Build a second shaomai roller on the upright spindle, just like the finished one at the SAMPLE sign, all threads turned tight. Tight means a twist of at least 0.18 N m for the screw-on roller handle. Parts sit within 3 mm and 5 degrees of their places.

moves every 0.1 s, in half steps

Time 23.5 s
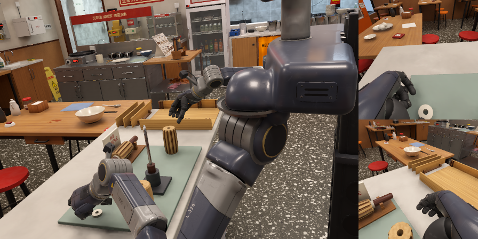C521 R482603529447582480464500593075t515502625i521592626m504592625r488593622l473595607e592574541 L421631429496586550600500508028t516482606i516423607m506456574r490460566l479461560e487606337

R475548485 L496540515
R473552484e467528500 L496540515e502510514
R476542487 L497532512e500506509
R484530490 L498522505
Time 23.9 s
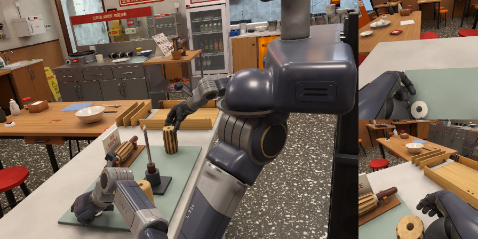C521 R477614526447582480464500593075t515502625i521592626m504592625r488593622l473595607e586580540 L420639432496586550600500508028t516482606i516423607m506456574r490460566l479461560e487608340

R489522492 L501516502
R494514496 L501508497
L501502497
hold
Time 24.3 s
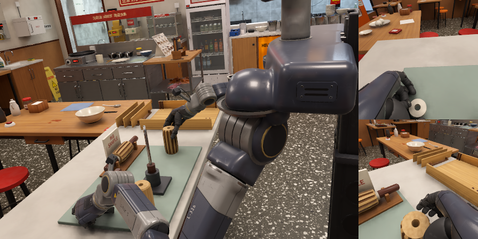C521 R475617525447582480464500593075t515502625i521592626m504592625r488593622l473595607e584583540 L420641432496586551600500508027t516482606i516423607m506456574r490460566l479461560e488609341

L502502499
Li499500501
Lt499501500
hold
R499498498
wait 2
R502498499 Li500501501
Lt500495500i500505500
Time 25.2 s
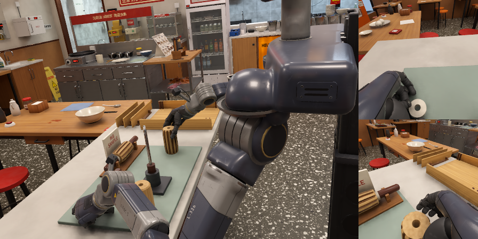C521 R474617525447582480464500593075t515502625i521592626m504592625r488593622l473595607e584583540 L419641432496586550600500508027t516483606i516424608m506456574r490460566l479461560e488609341

hold
Li500505500
Li501505500
Lt500498500i501505500
